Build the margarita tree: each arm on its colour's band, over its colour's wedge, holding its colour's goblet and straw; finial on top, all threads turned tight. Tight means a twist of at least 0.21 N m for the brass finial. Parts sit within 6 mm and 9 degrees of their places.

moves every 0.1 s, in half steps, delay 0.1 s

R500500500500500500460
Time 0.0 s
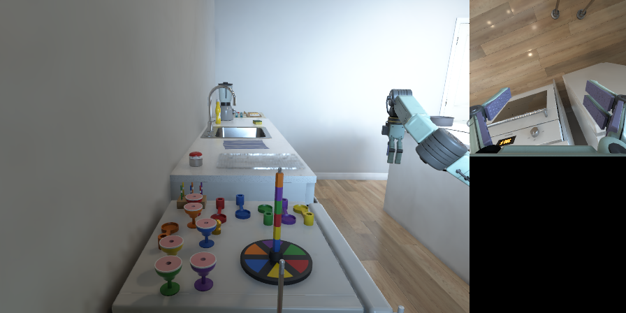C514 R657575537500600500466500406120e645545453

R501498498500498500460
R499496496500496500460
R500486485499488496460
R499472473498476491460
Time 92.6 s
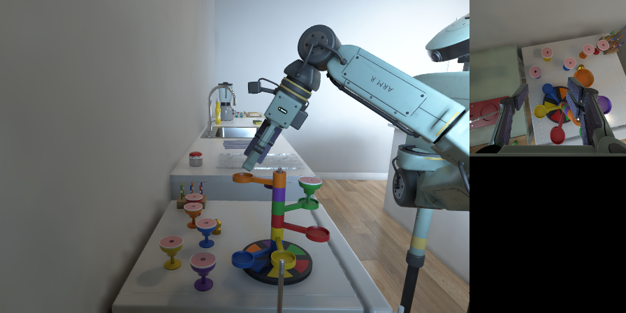C514 R503541397452587509518499598070e599535353

R431598479498482502500
R437612483500484502500
R441614484500484502500
R449606486500486502500e474548495
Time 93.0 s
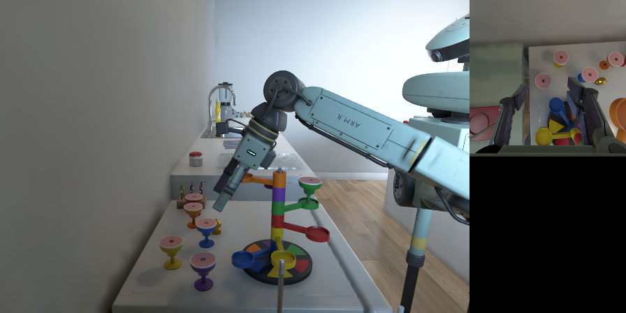C514 R489563392451587503505500600070e594542352

R456598490500488502500
R470578493500492502500
R484556497
R496528500500498500500
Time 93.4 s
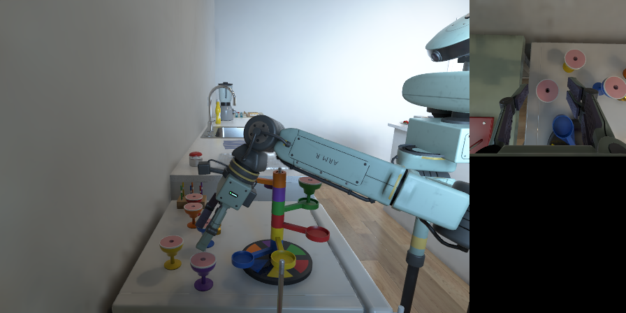C514 R482580390450587500499500600070e590550351

R500514500
R500504502
hold
hold
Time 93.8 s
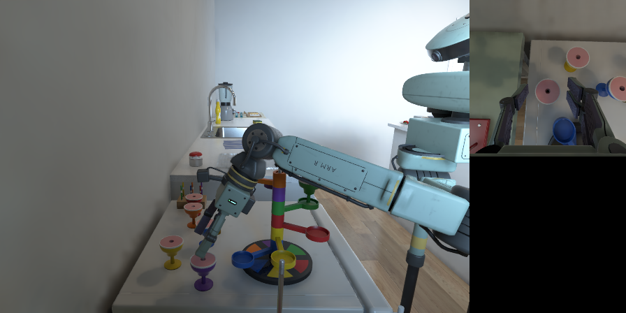C514 R482581391450587500499500600070e590551351

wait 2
R500506500
R500516500
R500532500498500502500
R500542500
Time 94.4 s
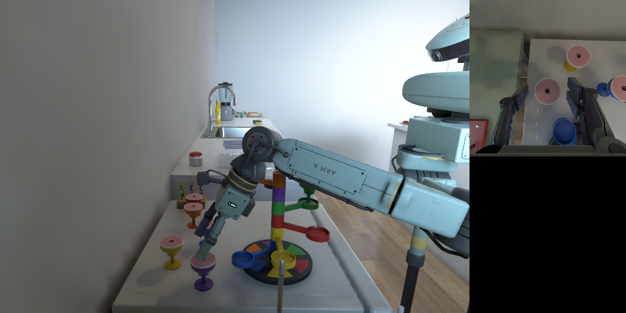C514 R482584391450587499499500600070e590551351

R500544500
R500538500
R500526502
R500512500
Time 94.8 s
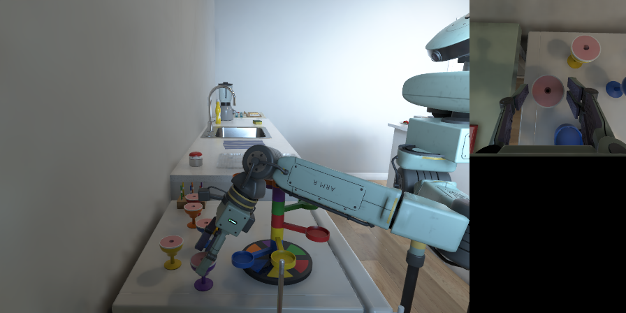C514 R482592391450586499499501600070e591556350

hold
hold
R500500500500500500481
hold
hold
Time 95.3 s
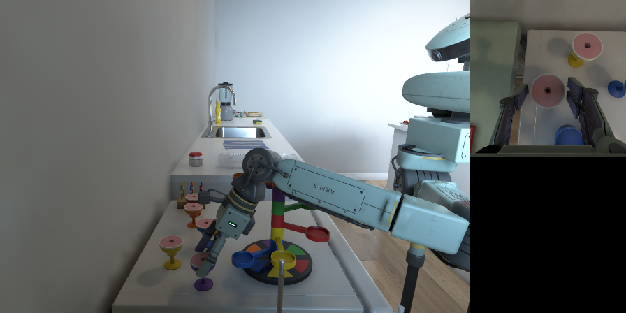C514 R482593391450586499499501600067e591556350

hold
hold
hold
R500500500500500500493
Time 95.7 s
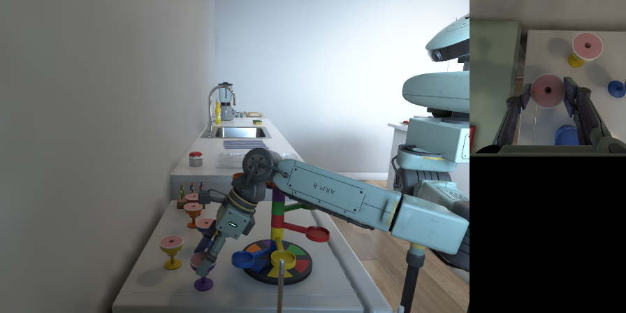C514 R482593391450586499499501600056e591556350

R500500500500500500504
hold
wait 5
R500496500
R500490500
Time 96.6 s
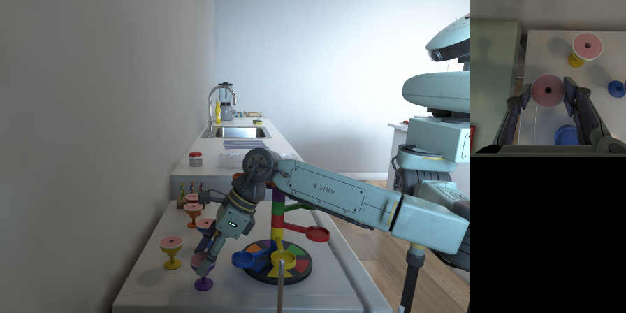C514 R482593391450586499499501600055e591556350

R500474502
R502456504500502500500
R510430510500506500500
R519410515500510500500
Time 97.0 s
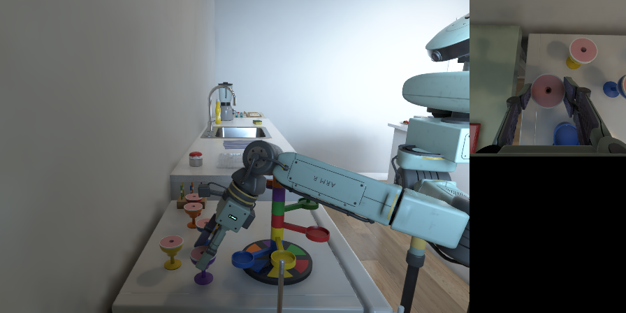C514 R482586391450586499500501600055e591552350

R529396525500516500500
R537392535500522500500
R542392538500524498500
R544386540500526498500
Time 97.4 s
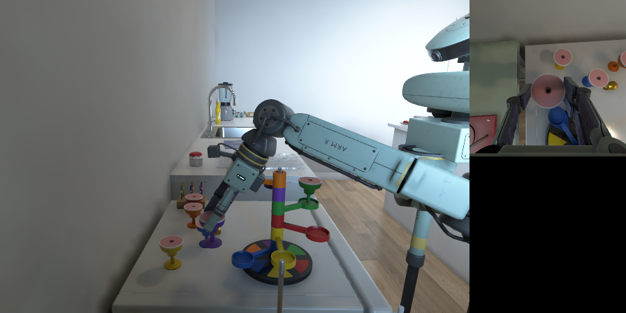C514 R489564397450586506513501599055e593542352

R546386542500526500500
R548392542502528500500
R552404550502532500500e491474514
R559418562500538498500
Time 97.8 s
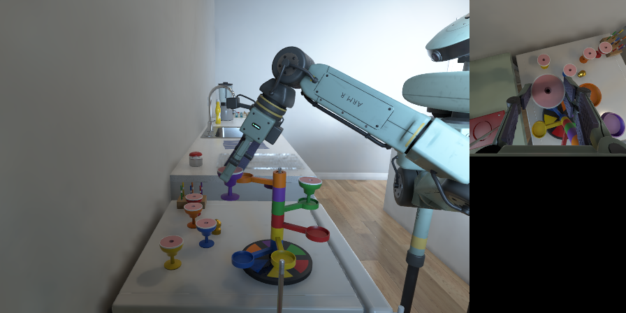C514 R499540406452586516532500595055e593534355

R567444571500544498500
R575468581500550500500
R571504581500554500500
R563534578500556498500
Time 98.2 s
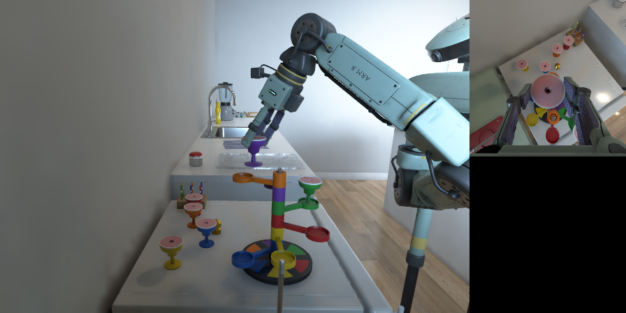C514 R512530420458586528558501582055e591533356

R549558564502548498500
R538568551502540498500
R525558531502526498500
R513540516500514498500
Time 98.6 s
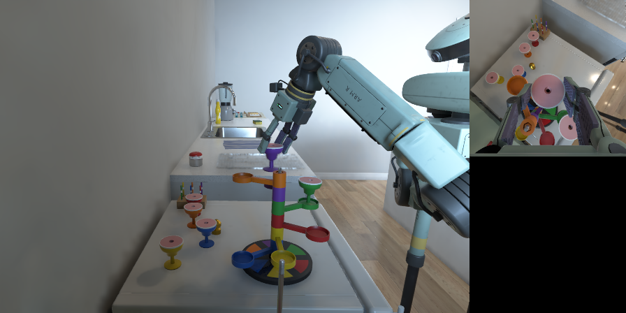C514 R523540434471587541583501556055e587543354

R504522506
R500510502
R500504500
hold
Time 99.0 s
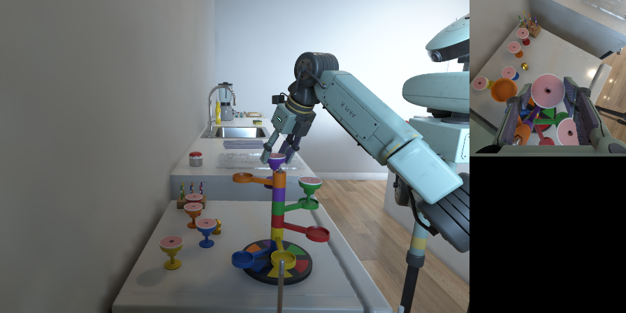C514 R525546436475587543586500551055e586548354

hold
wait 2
R500502500
R500506498502500502500
R500512498
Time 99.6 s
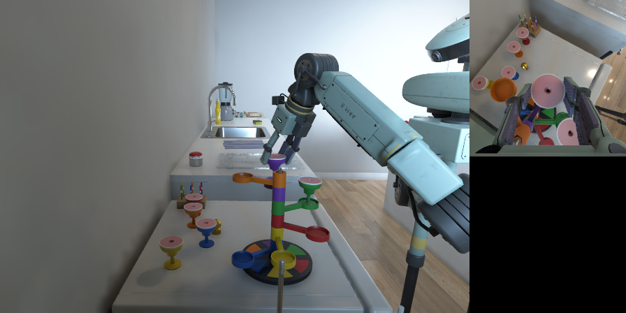C514 R525547436474586543586500551055e586549353

R500518498
R500516500
R500510500500500500514
hold
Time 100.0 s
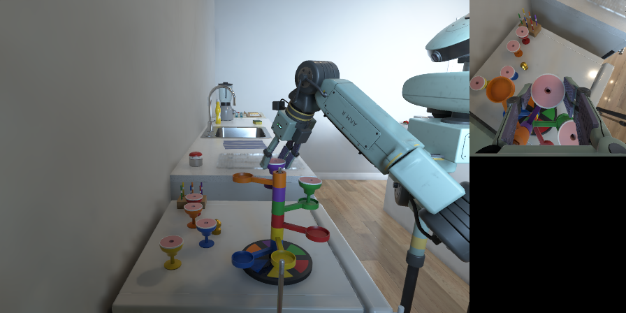C514 R525550436474586544586500551056e587551353

hold
hold
hold
hold
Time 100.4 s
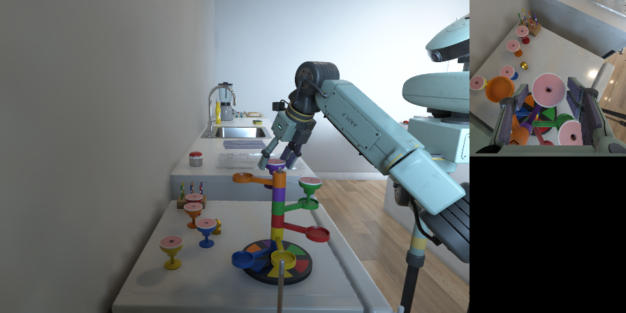C514 R525550436474586543586500551069e587551352

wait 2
R500498498
R502494496
R502482490
R497468482500504500500
R481456473500508500500
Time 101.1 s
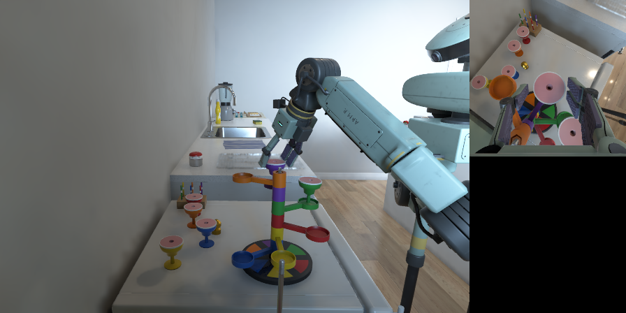C514 R525547434474586544586500551069e587550352

R459454466500514500500
R430458463500522500500e465468525
R408466464498526500500e457456536
R395474468498526500500e444462546
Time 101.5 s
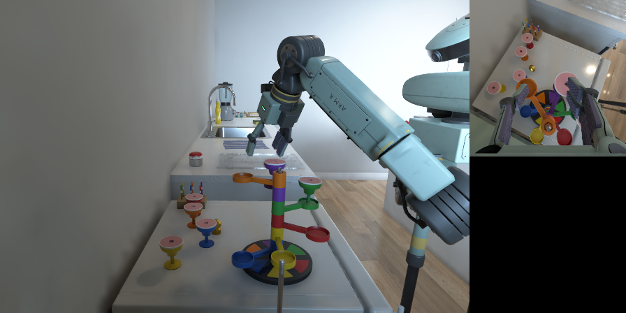C514 R514538426480586547592500539069e582546356

R393488474500526500500e440460554
R393508476500524502500e440472554
R399528478498522502500
R411556478498518502500
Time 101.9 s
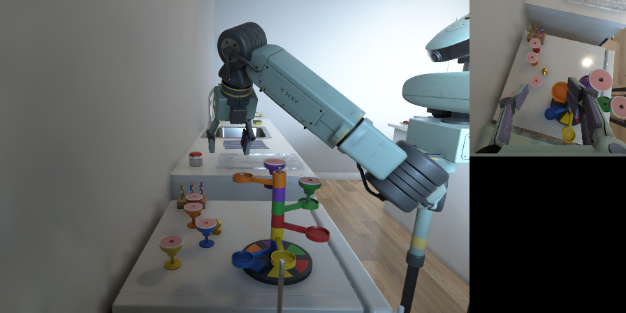C514 R489538420491586550598499519069e566537370

R423578475498514502500
R431590471498510502500
R433596471498510502500
R435598471498510502500
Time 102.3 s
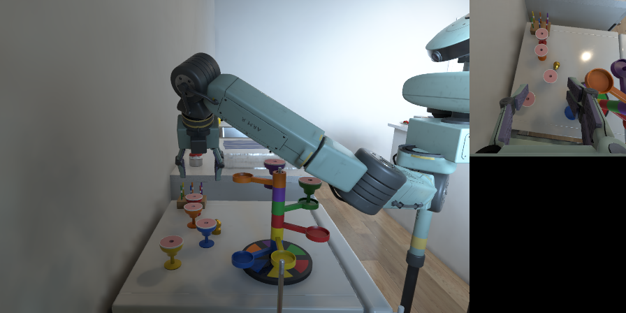C514 R474556414496586550600500509069e556545377

R437598473500510502500
R445590474500508502500
R453586478498506500500
R467568485
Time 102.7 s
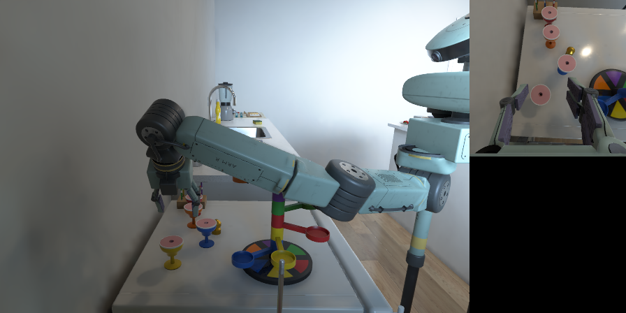C514 R462575408499586551600499502069e548551386

R482546495498502502500
R492524496
R496512498
R498504500
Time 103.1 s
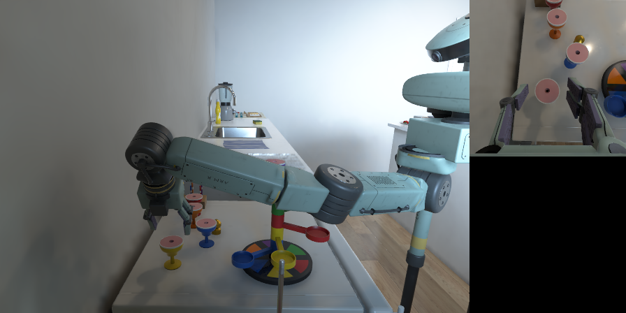C514 R460581407499586550600500501070e546553387

hold
hold
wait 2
R500506502
R500516502
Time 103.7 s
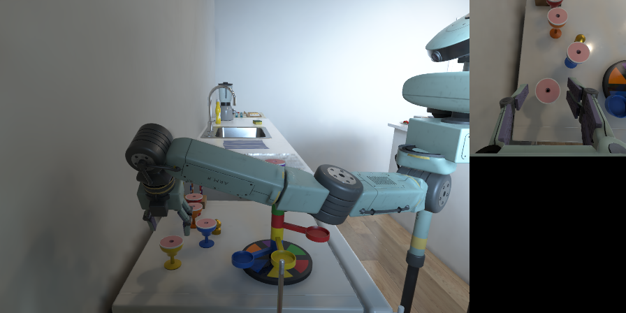C514 R460582408499587550600500501069e547554387

R500530502
R500542500
R500544500
R500538500
